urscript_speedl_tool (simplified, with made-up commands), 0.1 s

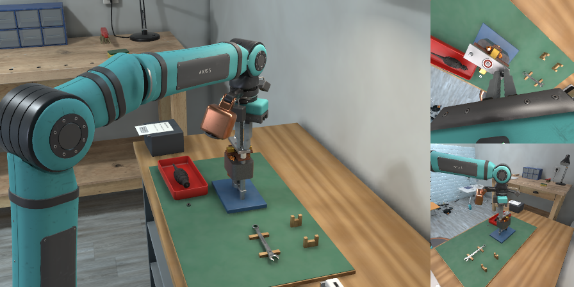R 69 538 1136, 0 100 0, 89 0 -45, 9. Camera 728, 0 43 90, 100 1 0

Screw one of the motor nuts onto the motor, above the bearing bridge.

speedl(in_tool([-0.008, -0.004, -0.009, 0.00, -0.01, -1.89]), a=5)
rq_move(211)
